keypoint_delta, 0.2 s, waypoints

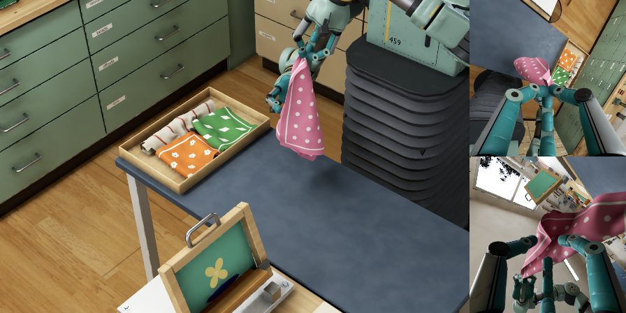R 82 1146 1459, -11 -10 -99, 99 8 -12, 39, tips 0 -27 147, 24 14 147, -24 14 147. L 115 930 1383, -39 92 3, -89 -37 -27, 0, tips 0 9 145, 6 -3 142, -5 -4 143. Base. Camera 1324, -3 66 75, 100 5 0

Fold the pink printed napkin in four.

R497499489507501499494500501t500504499i496498499m504498499 L500500500500500500500500501t500488493i489507492m512508492 B500500500
